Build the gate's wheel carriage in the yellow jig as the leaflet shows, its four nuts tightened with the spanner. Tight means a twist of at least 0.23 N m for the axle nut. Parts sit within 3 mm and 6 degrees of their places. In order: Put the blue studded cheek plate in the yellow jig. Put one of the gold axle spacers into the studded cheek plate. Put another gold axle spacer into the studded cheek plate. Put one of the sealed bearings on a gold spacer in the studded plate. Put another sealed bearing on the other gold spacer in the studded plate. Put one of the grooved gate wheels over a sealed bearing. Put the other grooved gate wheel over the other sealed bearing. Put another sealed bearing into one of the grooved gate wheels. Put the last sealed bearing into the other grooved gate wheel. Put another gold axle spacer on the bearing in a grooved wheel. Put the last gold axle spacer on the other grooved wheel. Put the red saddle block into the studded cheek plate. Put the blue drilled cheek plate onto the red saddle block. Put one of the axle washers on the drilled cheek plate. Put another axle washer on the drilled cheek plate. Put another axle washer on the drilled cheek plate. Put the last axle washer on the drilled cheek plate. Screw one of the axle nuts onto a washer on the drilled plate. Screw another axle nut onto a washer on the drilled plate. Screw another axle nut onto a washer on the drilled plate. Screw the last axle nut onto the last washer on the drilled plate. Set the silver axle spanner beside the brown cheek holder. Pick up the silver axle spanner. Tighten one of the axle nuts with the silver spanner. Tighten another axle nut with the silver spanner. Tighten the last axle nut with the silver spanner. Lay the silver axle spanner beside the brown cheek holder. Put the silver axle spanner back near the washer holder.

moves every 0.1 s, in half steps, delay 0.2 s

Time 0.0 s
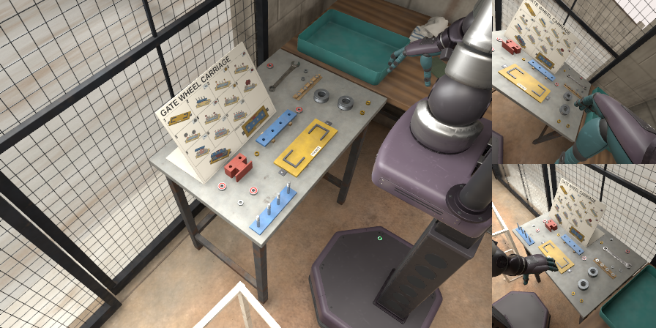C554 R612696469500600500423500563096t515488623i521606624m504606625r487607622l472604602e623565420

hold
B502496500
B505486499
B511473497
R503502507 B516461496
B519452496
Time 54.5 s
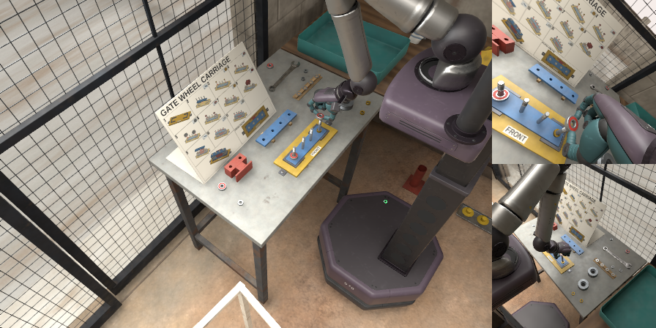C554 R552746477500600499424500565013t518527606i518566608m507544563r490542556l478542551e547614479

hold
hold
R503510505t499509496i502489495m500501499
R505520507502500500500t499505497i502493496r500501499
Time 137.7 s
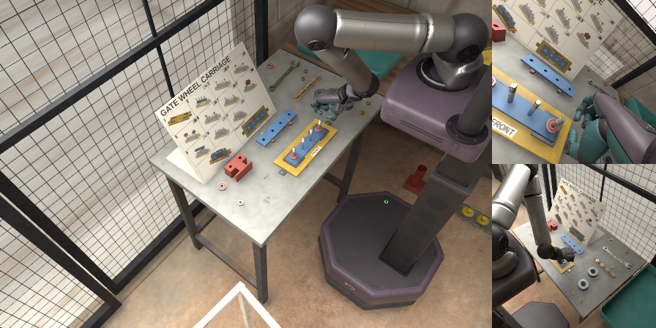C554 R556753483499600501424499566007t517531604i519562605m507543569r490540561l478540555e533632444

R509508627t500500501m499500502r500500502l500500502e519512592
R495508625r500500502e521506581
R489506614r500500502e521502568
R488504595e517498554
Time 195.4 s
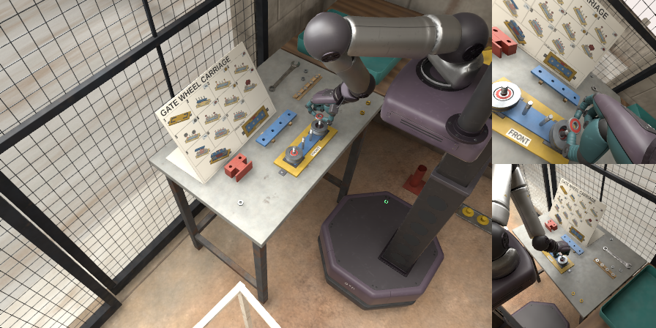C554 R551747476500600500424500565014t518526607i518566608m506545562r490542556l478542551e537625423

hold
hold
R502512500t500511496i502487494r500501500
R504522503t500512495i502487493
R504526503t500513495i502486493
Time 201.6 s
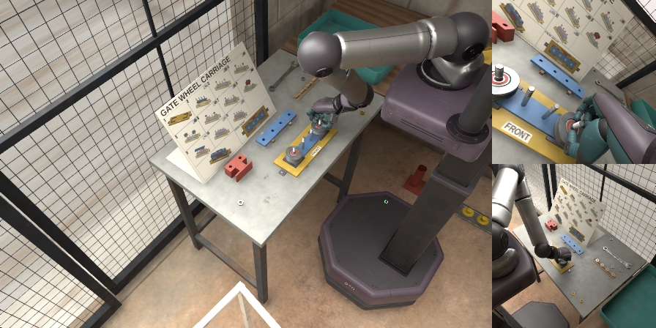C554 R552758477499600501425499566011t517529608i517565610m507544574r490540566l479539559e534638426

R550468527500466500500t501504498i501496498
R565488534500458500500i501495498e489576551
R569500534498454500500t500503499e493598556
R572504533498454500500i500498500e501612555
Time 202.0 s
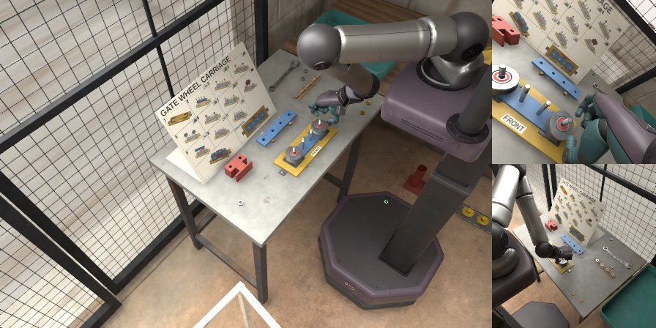C554 R555752479500600501420500560022t517521608i516573609m507544574r490540566l479539559e534636430

R572504533498454500500
R571504535500454500500
R571504535500454500500
R571506535500454500500
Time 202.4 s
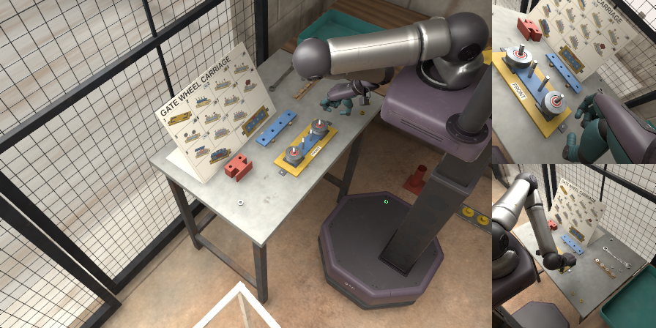C554 R568751486501600501406500533016t517525607i517569608m507544574r490540566l479539559e533654439

R571506535498454500500e535596569
R571506535498456500500e536572585
R571504535498456500500e536546597
R571506537500456500500e537530602
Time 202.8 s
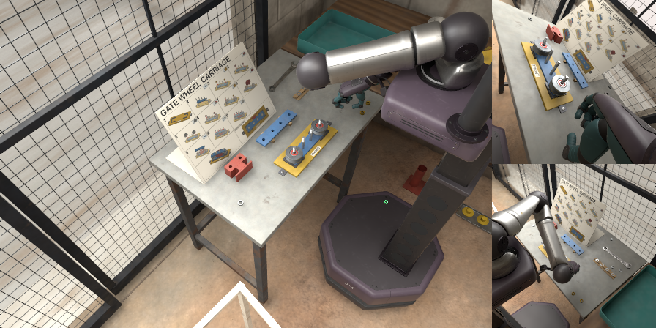C554 R578752491501600501400501509016t517525606i517568608m507544574r490540566l479539559e538672450

R569510534500456500500e540518600
R558530528500462500500e535508589
R543544522500472500500e532498576
R524538512500484500500e520494550
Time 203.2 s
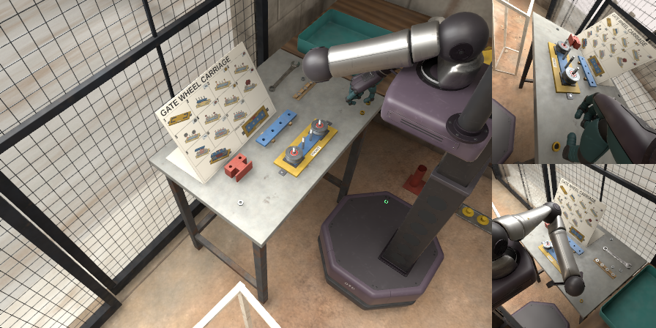C554 R591753498501600501402501479016t517525606i517568608m507544574r490540566l479539559e544679467

hold
R504506501
hold
hold
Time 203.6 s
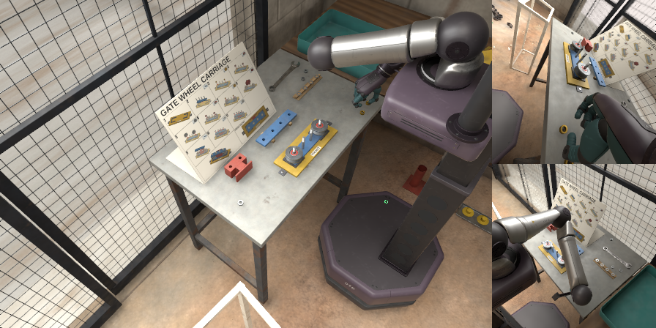C554 R597759501501600500406501467016t517525606i517568608m507544574r490540566l479539559e548679477

R498524500e504494513
R494544499500502502500e509488528
R494554501e514482539
R498546500e515482541
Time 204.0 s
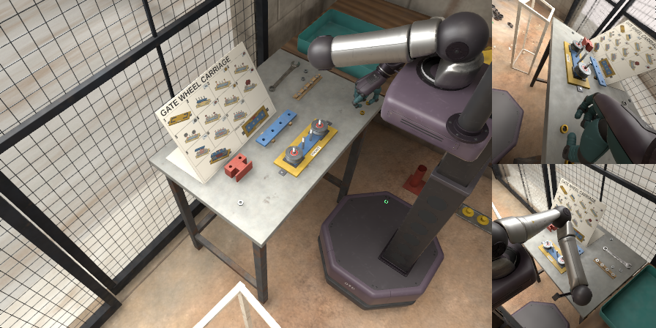C554 R597760501501600500406501467016t517525606i517568608m507544574r490540566l479539559e548678478

R500534500e511488528
R502524498t501504500i501495500
R502514500
R502508498i501495500
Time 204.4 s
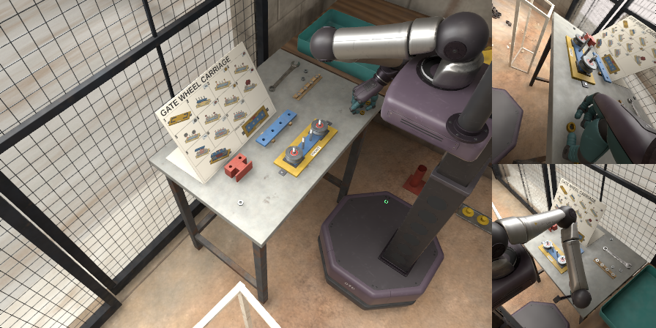C554 R596769501500600500405500467016t517525606i517568608m507544574r490540566l479539559e550676484

Rt500502500i500495500
Rt500502500i500495500
R502502500t500502500i500495500
Rt500500499i500500501
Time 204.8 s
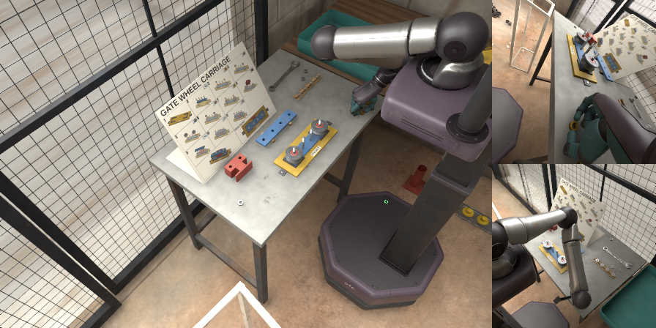C554 R596771501500600500405500468009t518529607i518562608m507544574r490540566l479539559e551676485

Rt500501499i500499499m500500499r500500499
Rt501504498i501497498m500500497r500500497l500500498
R502498500t501505498i501495498
R502492500m500500497r500500497l501500497
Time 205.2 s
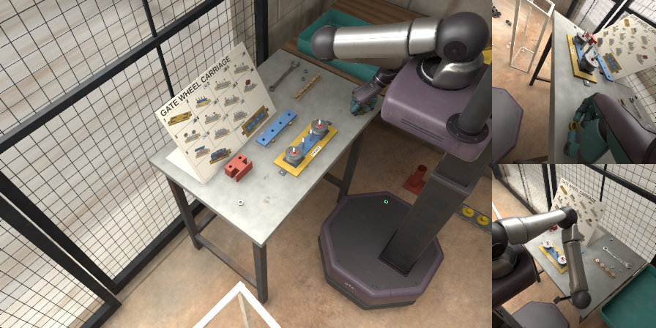C554 R596771501500600500405500468007t517530606i518560607m507544574r490540566l479539559e551676485

R502474498t500505498i501494498m500500497r500500497
R500450498i501493498m500500497r500500497l501501497
R493426493500502500500m500500497r500500497e482430513
R482408485500508500500i501493497m500500497r500500497l500500498
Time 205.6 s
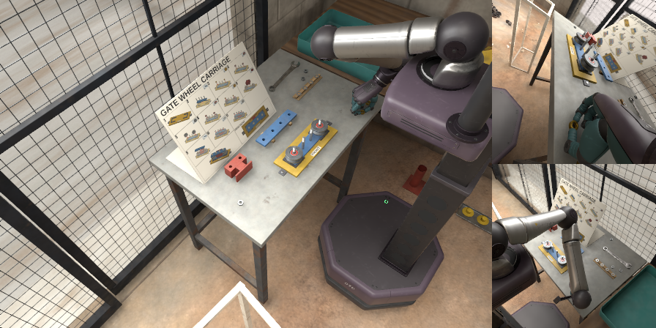C554 R596769501500600500405500468005t518532606i518560607m507544570r490540562l479539556e551675485

R462410471500518500500m500500497r500501497l500500498
R439424451498526500500
R418448435498536500500m500500497r500501498l500501498
R403470425500542502500e451400419
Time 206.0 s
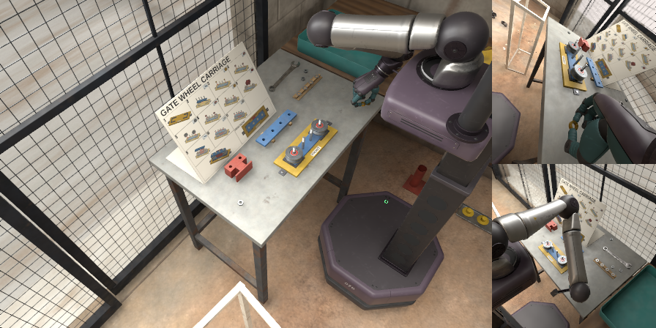C554 R593756499500600501404500472005t518532606i518560608m507544566r490540559l479539553e546662485

R396484419500546502500e457398409
R395490417500546502500m500501499r499501499l500501499e466400403
R393494415498546500500
R393494415498548500500
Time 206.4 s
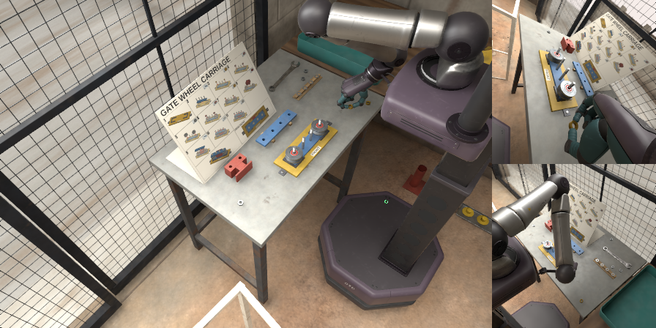C554 R577749487500600501400500495004t518532606i518560608m507544564r491541557l479540552e538645472

R393494415500548500500r500502499l500501500
R395494415500548500500
R395494417500548500500e513416387
R395492417500548500500
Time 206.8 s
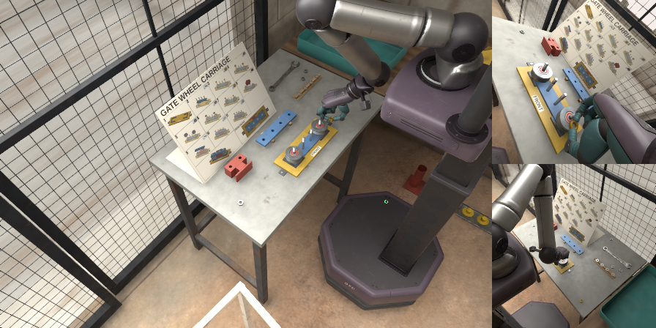C554 R558748472500600500403500523005t518532606i518560608m507545563r490542556l478541551e535627455

R398492418500546500500
R404494423500544500500
R420494434500538500500
R440496449500528502500
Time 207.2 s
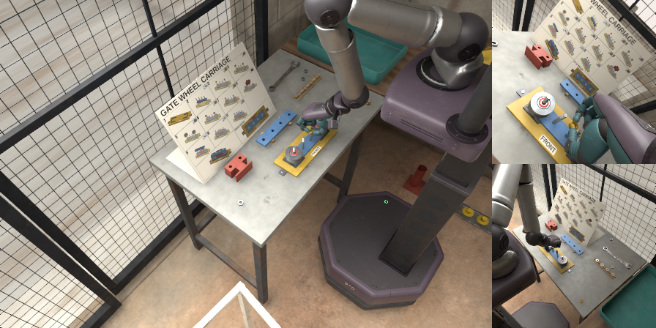C554 R539747458500600500413500549005t518532606i518560608m507545563r490543556l478542551e538613436

R463496467500518502500
R482498485
R494498497
hold
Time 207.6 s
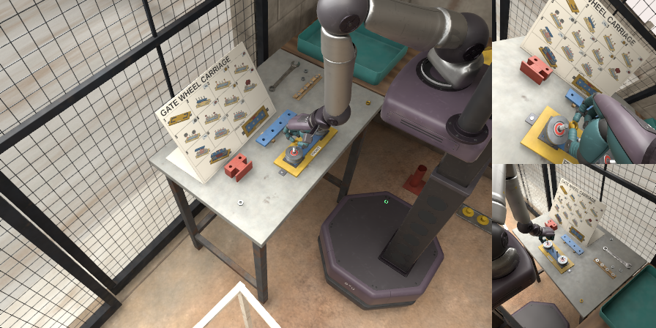C554 R527747448500600500423500564005t518532606i518560608m507545563r490543556l478542551e542609422

hold
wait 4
R504498501
hold
hold
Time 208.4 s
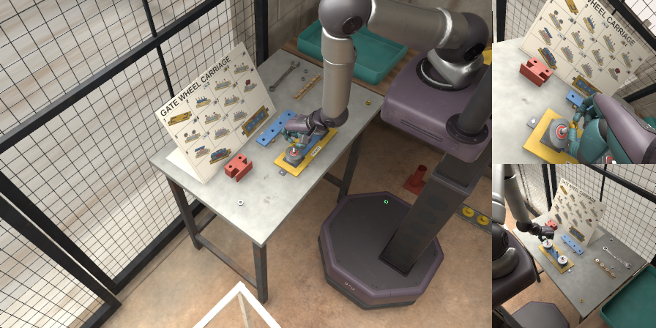C554 R526747448500600500424500565005t518532606i518560608m507545563r490543556l478542551e543608421

hold
R504510501
R506520501
R506524501
R502520500
R502518502
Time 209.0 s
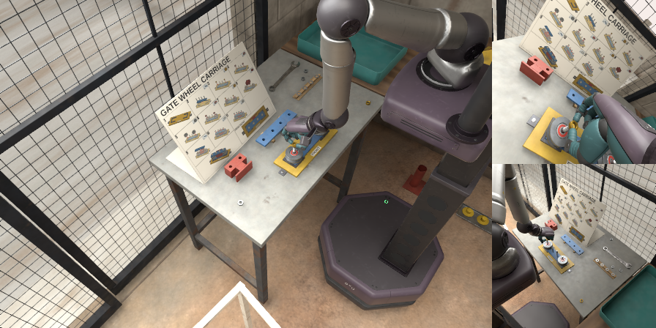C554 R527749448500600500424500565005t518532606i518560608m507545563r490543556l478542551e542610421

R502516502
R502526500
R502534500
R502532500
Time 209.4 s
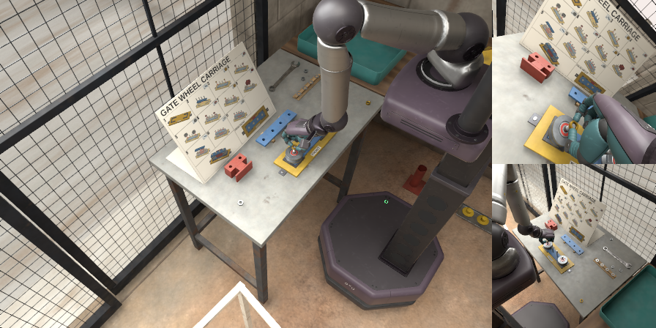C554 R527752448500600500424500565005t518532606i518560608m507545563r490543556l478542551e540614422

R502526500
hold
R502506500t500503499i501495497
R502500500500500500500t500501500i500498499
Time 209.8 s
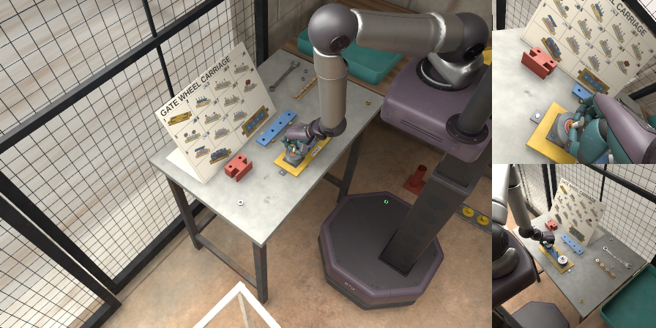C554 R527758448500600500424500565005t518533606i518559608m507545563r490543556l478542551e538619422

R502498500t500499500i500501500
Rt500497500i500503500
Rt500495500i500505500
Rt500494500i499507499m500499505r500498504l501498503
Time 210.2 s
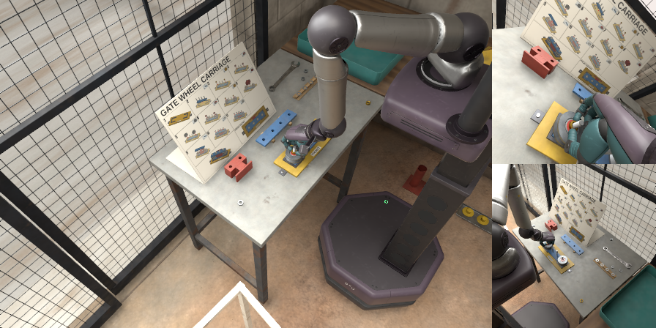C554 R527758448500600500424500565006t518531607i518561608m507545563r490543556l478542551e538620422

Rt500497500i499504500m500498507l500499503
Rt500500499m500499509r500498507l501498505
Rm499500507r500500504l500499503
R504482501t500499500i500502500m499501506r500500504
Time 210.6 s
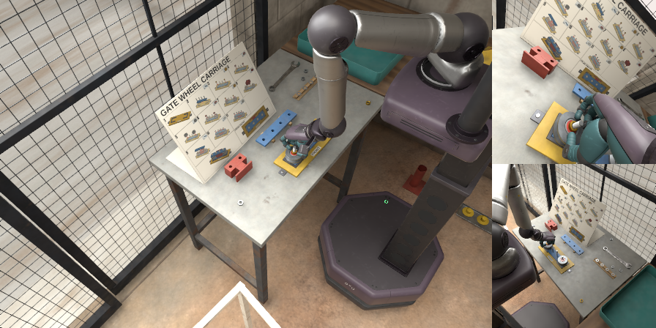C554 R527758448500600500424500565014t518526607i517567608m507543568r490541559l478541554e538620422

R504456501m500501502r500500502l500500502
R518434513500506500500t499499500r500500502
R541430531500518500500r500500502
R568448554500530500500l500500502
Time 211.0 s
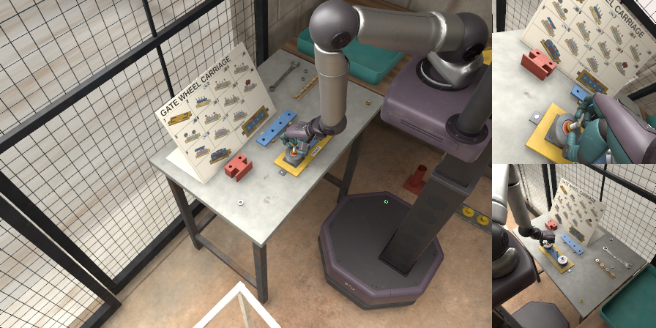C554 R527755448500600500424500565015t518526606i517568608m506544575r490541564l478540557e539617422

R587474570500538500500r500499501
R598496578500542500500e486514544
R602506582500544500500l501500501
R602508582500544500500
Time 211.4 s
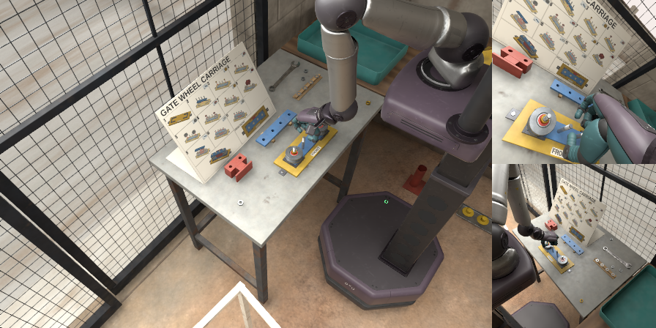C554 R538746457500600500437500578016t517526606i517569608m506544574r490540566l478540559e541609427

R604508583500546500500
R604510583500546498500
R604510583500546498500
R604510583500544500500
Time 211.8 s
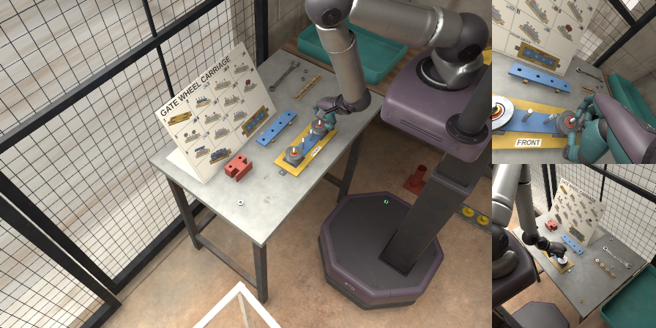C554 R555747471500600500460500592016t517526606i517569608m506544574r490540566l479540560e538614438

R604510581500544500500
R604510581502544500500e507538603
R602508580502544500500e515532602
R602508580500546500500e526526606
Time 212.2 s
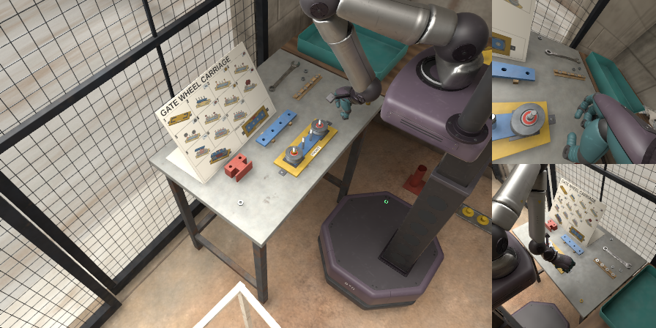C554 R573749486500600499486501599016t517526606i517569608m506544574r490540566l479540560e537621455

R604510583500546500500
R604510583500546500500
R604512583500544500500
R589522570500538500500
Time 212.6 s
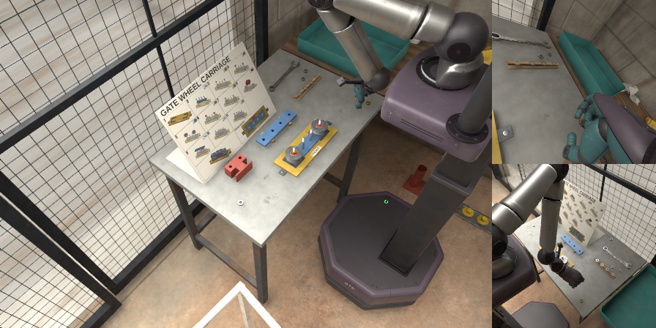C554 R590751500500600500513500599016t517526606i517569608m506544574r490540566l479540560e541626474

R566540552500528498500
R541544531500518498500
R520532514
hold
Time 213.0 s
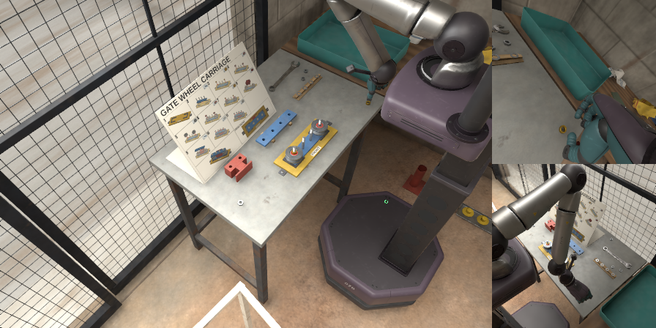C554 R604756512500600499534501594016t517526606i517569608m506544574r490540566l479540560e550630492

hold
hold
hold
hold
R500500498
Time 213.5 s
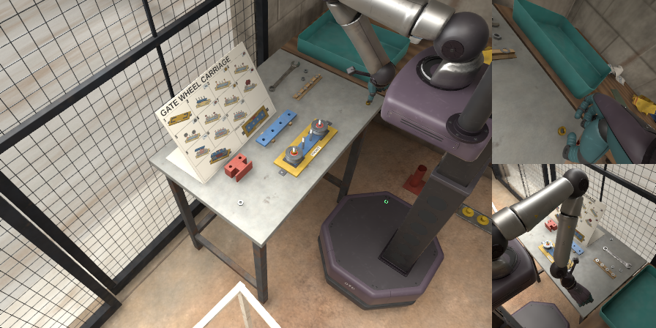C554 R605759513501600500536500593016t517526606i517569608m506544574r490540566l479540560e551634494

hold
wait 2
R500524498
R500546498502500502500
R500556498
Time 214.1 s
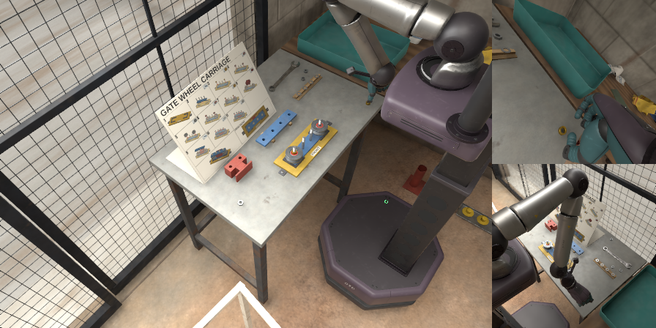C554 R605759513501600500536500593016t517526606i517569608m506544574r490540566l479540560e551634494

R502550498
R502536500
R502526500t501505500i501495500
R502516500
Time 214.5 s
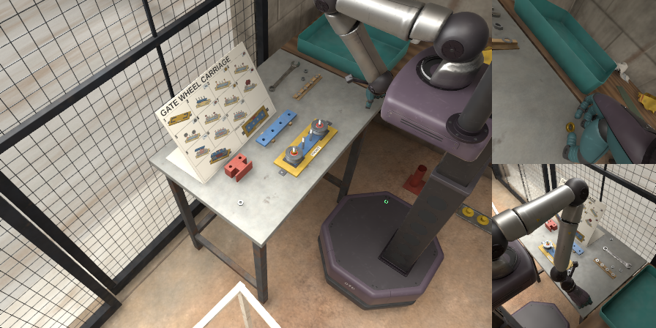C554 R605768512500600500536500593016t517526606i517569608m506544574r490540566l479540560e551643495

Ri500495500
Ri500495500
Rt500501500i500495500
Rt500501500i501495500
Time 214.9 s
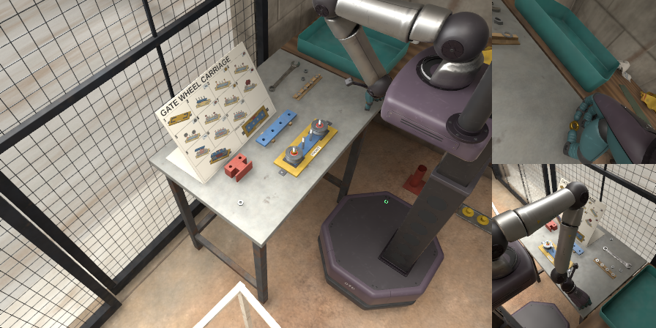C554 R605771513500600500536500593009t518530606i518563608m506544574r490540566l479540560e551646495

Ri500500501
R500502498t500501499i500499499l500500499
Rt500504498i500497498m500500497r500500497l500500497
R500498498500498500500t501505497i501495497
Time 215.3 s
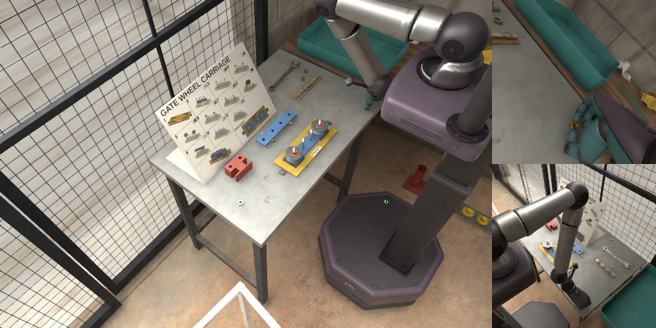C554 R605771512500600500536500593006t518531606i518560608m507544574r490540566l479540560e551646495

R502490498t501504498m500500497r500500497
R497480495500496500500t500505498i501493498m500500497r500500497l501501498
R488468490500490500500m500500497l501501498
R471464481500480500500m500500497r500500497l501501498e477468470
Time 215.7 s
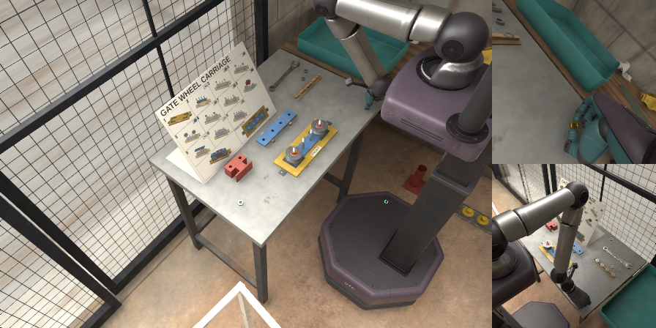C554 R605770512500600500535500594005t518532606i518560607m507544571r490540563l479540557e551646495

R456462470500470500500m500500497r500500497l500500498e469472454
R444464462500462502500e463478441
R437468455500456502500m500500497r500501497l500500498e462480437
R433472452500454500500e464478435
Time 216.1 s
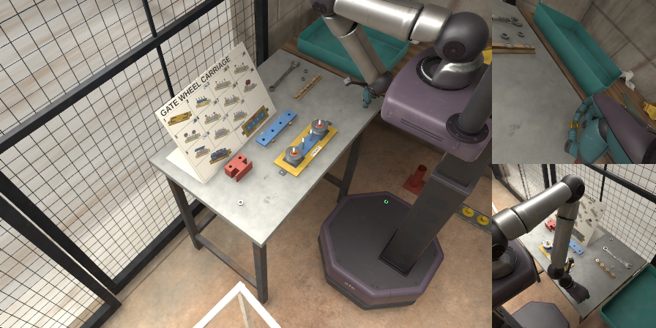C554 R601765510500600500526500597005t518532606i518560608m507544567r490540560l479541554e548642490

R431474452500454500500m500500497l500501498e469478434
R431474454500454500500
R431474454500452502500m500501498r499501499
R431476454500452502500
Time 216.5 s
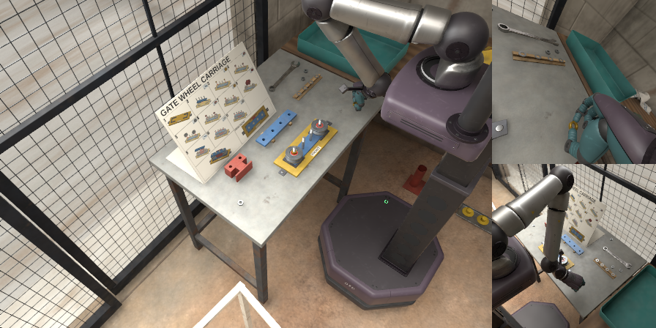C554 R587759501500600500496500600005t518532606i518560608m507544564r491541557l479541552e541638479

R431474454500452502500
R431474454500454500500r500502499
R431474454500454500500
R433474452500454500500e493462436
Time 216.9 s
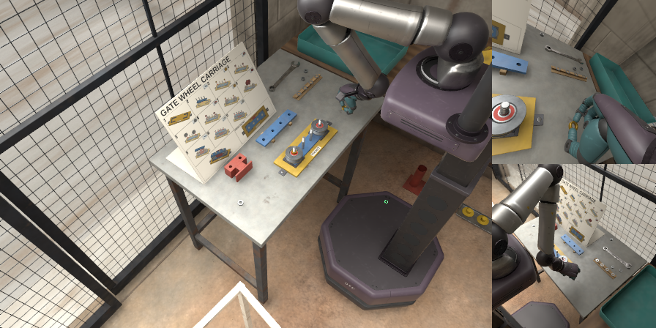C554 R575755493500600500468500595005t518532606i518560608m507545562r490542556l478542551e537633468

R433474452500454502500e494460438
R433474454500454502500e500460443
R436476457500454500500e503458450
R444478462500460500500e505462458
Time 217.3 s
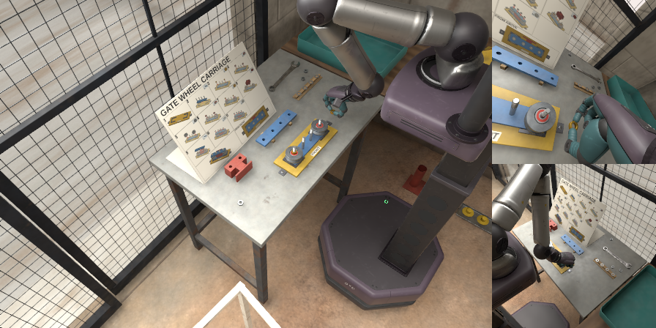C554 R563750484500600500443500582005t518532606i518560608m507545562r490543556l478542551e536626456

R456482470500470500500e507470471
R471488479500480502500e503480480
hold
hold
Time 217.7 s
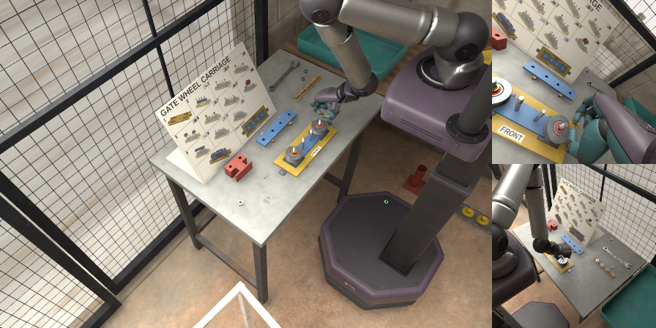C554 R553747478500600500426500568005t518532606i518560608m507545562r490543556l478542551e536619449

R502498500
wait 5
R504500501
hold
hold
R504510503
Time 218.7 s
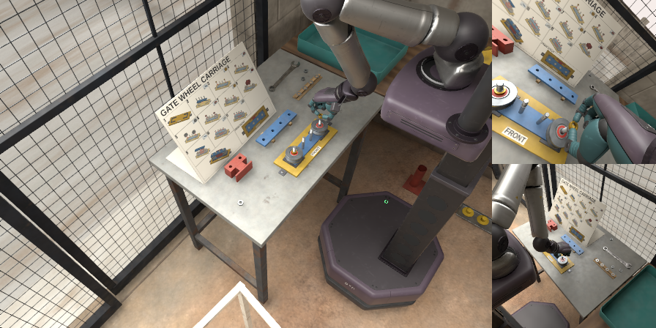C554 R552746477499600500424500565005t518532606i518560608m507545562r490543556l478542551e537618448

R504520503500500498500
R504524503
R502520500
R504518501
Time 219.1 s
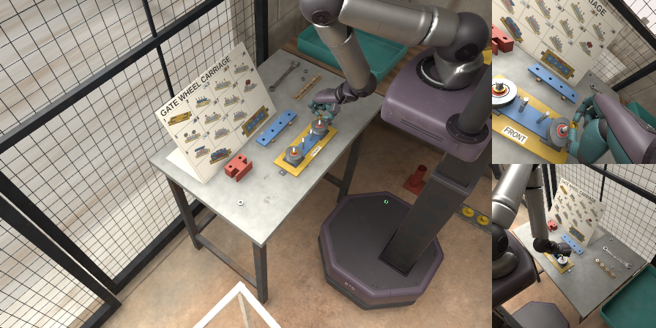C554 R552748477500600500424500565005t518532606i518560608m507545562r490543556l478542551e536620448

R502518500
R502526500
R502534500
R504532501
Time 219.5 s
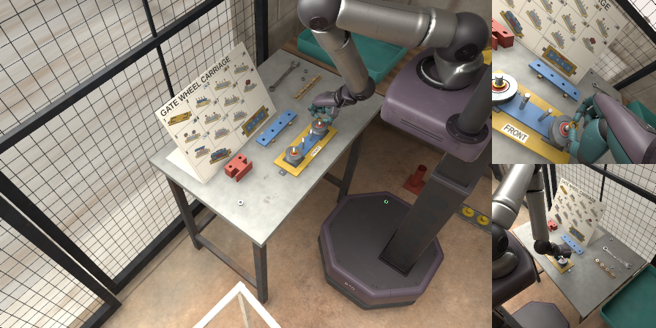C554 R552752477500600500424500565005t518532606i518560608m507545562r490543556l478542551e535624448

R502526500
R502514500
Rt500503498i501495497
Rt500501499i500498499
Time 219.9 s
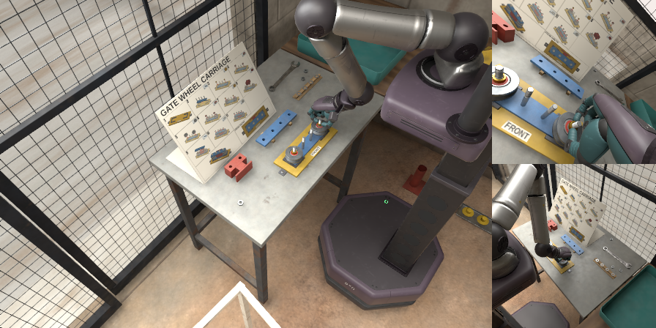C554 R552757477500600500424500565005t518532606i518560608m507545562r490543556l478542551e534630449

R502498500t500499500i500501500
Rt500496501i500503500
Rt500494501i500505500
Rt499494501i499506499m500499505r500498504l500499502
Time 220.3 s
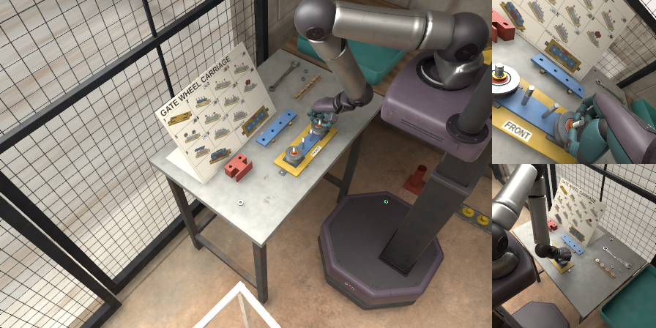C554 R552758477500600500424500565006t518532606i518560608m507545562r490543556l478542551e534630449

Rt499498500i499504500m500498507l501498506
Rm500499508r500498507
Rt500501499m500498505l500499502
R502484500m499500506r500500504l500500502
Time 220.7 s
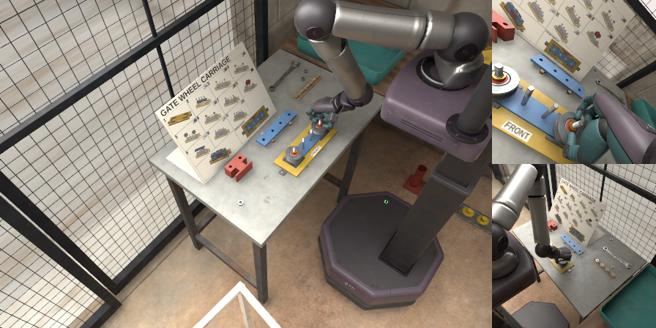C554 R552758477500600500424500565014t517526607i517566608m507544567r490541559l478540554e534630449

R502456500m500500503r500500502l500500502
R487436492m500501502r500500502e516422478
R459430477r500500502l500500502e524402455
R428446461e527408438
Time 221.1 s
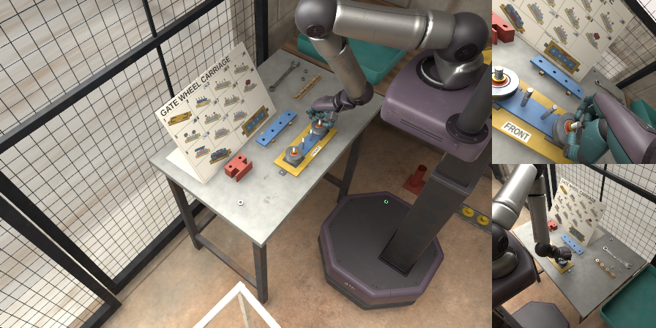C554 R552755477500600500424500565013t517527606i517567608m506543574r490541564l478539558e534627449

R405472449e523432425
R392492443e518456418
R388502440500502500500e516478418
R387504440e514488417
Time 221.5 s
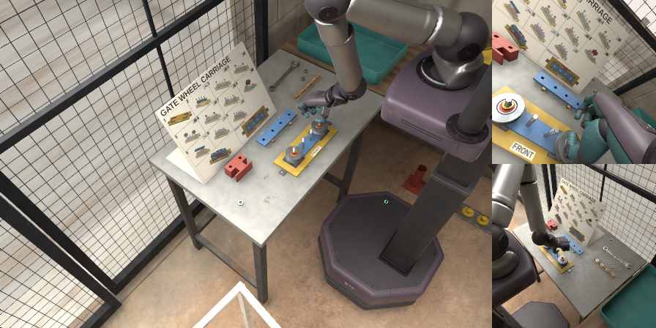C554 R544746473500600500424500565013t517527606i517567608m506543574r490541566l478539560e539612440

R388506440e515500415
R386504442e515510413
R386506442500502500500e516520407
R386504442e520530398
